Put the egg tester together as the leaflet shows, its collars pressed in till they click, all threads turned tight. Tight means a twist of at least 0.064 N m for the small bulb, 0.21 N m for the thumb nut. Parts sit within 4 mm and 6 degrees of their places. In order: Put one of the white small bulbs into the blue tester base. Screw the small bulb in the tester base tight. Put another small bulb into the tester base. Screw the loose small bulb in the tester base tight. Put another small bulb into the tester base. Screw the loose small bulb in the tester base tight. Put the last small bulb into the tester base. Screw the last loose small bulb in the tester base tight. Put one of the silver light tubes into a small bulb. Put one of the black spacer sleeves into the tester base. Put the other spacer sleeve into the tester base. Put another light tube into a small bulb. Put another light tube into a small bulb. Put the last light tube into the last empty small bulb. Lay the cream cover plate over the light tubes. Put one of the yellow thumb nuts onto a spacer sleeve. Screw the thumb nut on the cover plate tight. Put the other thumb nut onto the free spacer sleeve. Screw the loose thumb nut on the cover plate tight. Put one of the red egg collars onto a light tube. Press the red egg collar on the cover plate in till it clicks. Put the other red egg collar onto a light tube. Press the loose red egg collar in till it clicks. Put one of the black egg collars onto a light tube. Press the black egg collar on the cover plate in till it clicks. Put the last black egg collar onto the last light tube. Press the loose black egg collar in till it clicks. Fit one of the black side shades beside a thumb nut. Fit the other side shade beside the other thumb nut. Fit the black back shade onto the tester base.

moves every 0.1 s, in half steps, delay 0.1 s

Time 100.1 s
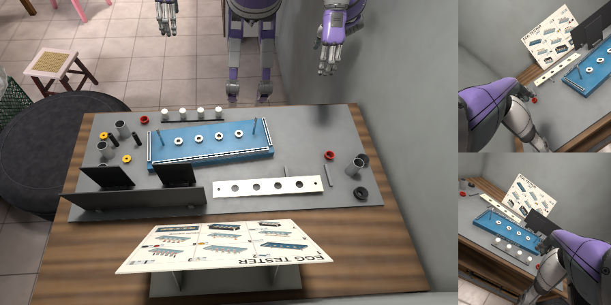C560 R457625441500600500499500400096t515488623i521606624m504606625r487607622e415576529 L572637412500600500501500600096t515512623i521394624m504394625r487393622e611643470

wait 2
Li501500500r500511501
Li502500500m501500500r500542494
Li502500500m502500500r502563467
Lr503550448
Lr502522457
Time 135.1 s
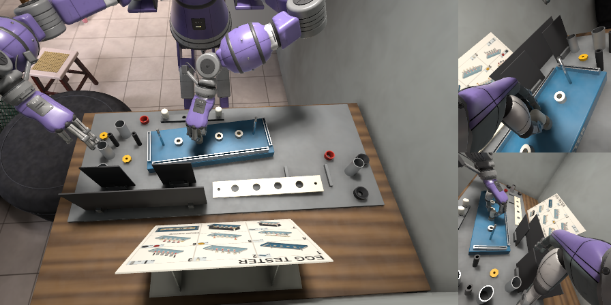C560 R400640342500600500588500452096t515488623i523606624m506606625r490540566e366612420 L476674366501600499541500591017t515470624i523436625m506438625r490459557e553598410

L499498503501568502500
L499498503501560502500r500499499
L496498501502558499500e513538500
L496498501502562499500e518580497
L499498503503564501500e512596498
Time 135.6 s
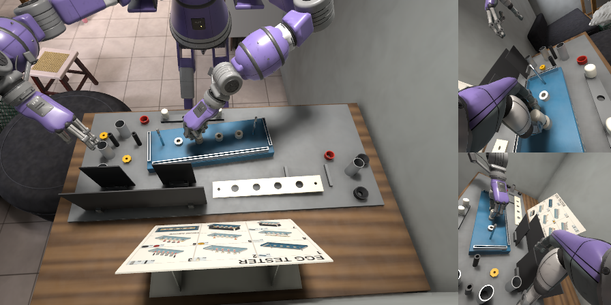C560 R400641342500600500588500452096t515488623i523606624m506606625r490540566e366612420 L475674366501600499588500548018t514470624i523437625m506438625r490457556e556598412

L499498503503572501500e493590494
L499498503500586500500
L499498503500598500500
L499498503500604500500
L499498503499604498500e398506466
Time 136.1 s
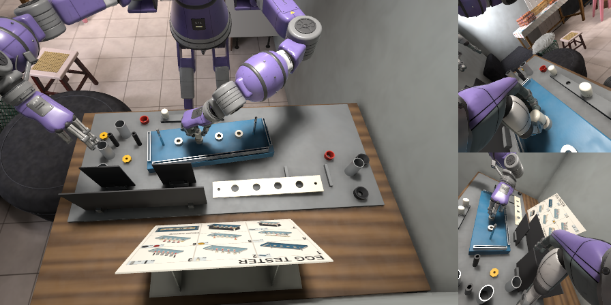C560 R400641342500600500588500452096t515488623i523606624m506606625r490540566e366612420 L475674366500600499598500478018t514470624i523437625m506438625r490457556e551618408

L500498504499604498500
L500498504501598497500t501493499i500503499m500503499e385484477
L501498502501570497500t500498500i500501500m500501500
L501496502499530496500t500499500i500498500m500499500
L503498501499468496500t500500499i500497500m500497500
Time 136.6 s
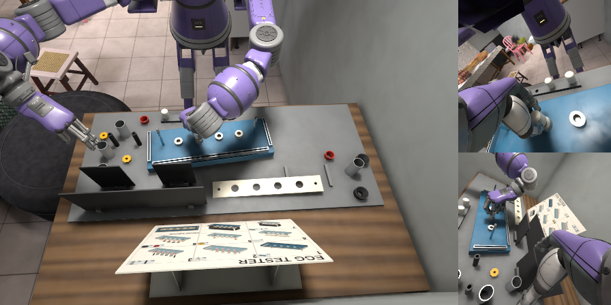C560 R400641342500600500588500452096t515488623i523606624m506606625r490540566e366612420 L475674367499600501547501412019t514472625i523438625m506439625r490457556e524618402

L502500499499418496500t500500499i500496500m500497500e595498514
L504500499499398498500t501500499i500496500m500496500
L502500499500394500500t501503500i500496500m500496500e614490532
L500502500498394501500t500502500m500495500r500501502
L500500500498398501500t500501500r500501505
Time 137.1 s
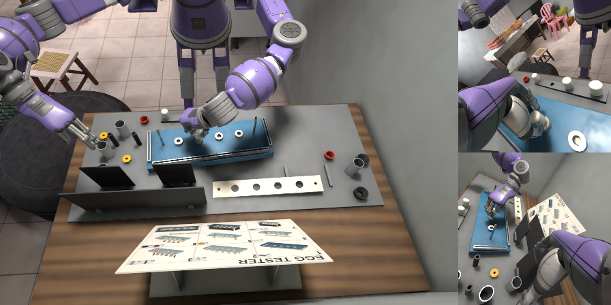C560 R400641342500600500588500452096t515488623i523606624m506606625r490540566e366612420 L475674367501600500591499458026t514474624i523433625m506434625r490457556e545617406

L500500500499408503500r500503506e559452527
L502500499499416503500r500502506
L502500499499424503500r500501505
L501498502501432502500
L499500503500436500500r500500502e497462503
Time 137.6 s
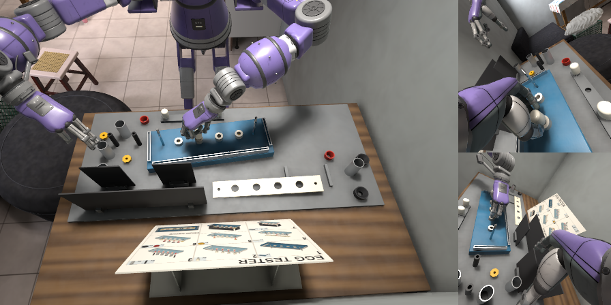C560 R400641342500600500588500452096t515488623i523606624m506606625r490540566e366612420 L475674366501600500593499537029t514475624i523431625m506431625r490460564e558605412

L499500503500432500500e503510501
L498502501500420500500t501500501r500500501e500544496
L501502497498408501500
L499496496498400501500
L497498499498396501500e439512469
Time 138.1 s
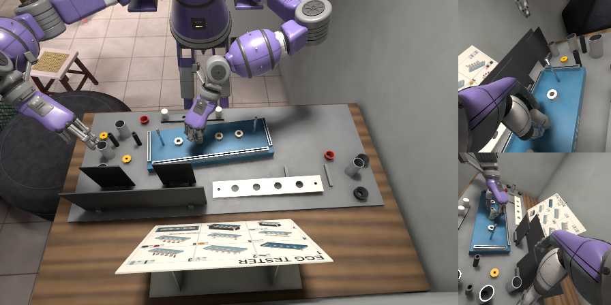C560 R400641342500600500588500452096t515488623i523606624m506606625r490540566e366612420 L476674367501600500548499588030t515476625i523431625m506431625r490460566e557607411

L500500500498398501500
L500500500499394498500e413506468
L499500498501394497500e404500472
L500500500501396497500
L499500503501396497500e412506486
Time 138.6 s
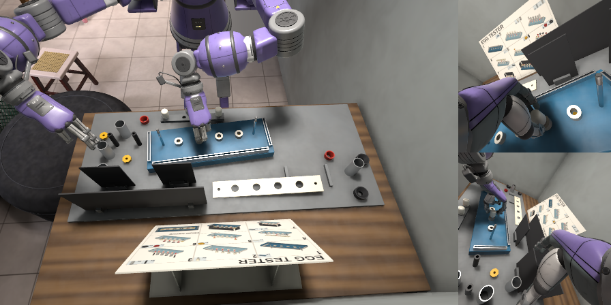C560 R400641342500600500588500452096t515488623i523606624m506606625r490540566e366612420 L475674366499600500455500589029t515475625i523431625m506431625r490460566e537610404

L499500503501396497500e409486491
L500500500501396497500e418490497
L498500501500402500500t500496500i500502500m501503500
L498500501500426500500t500494500i500504500m501505500
L501504502502456499500t500494500m500505500
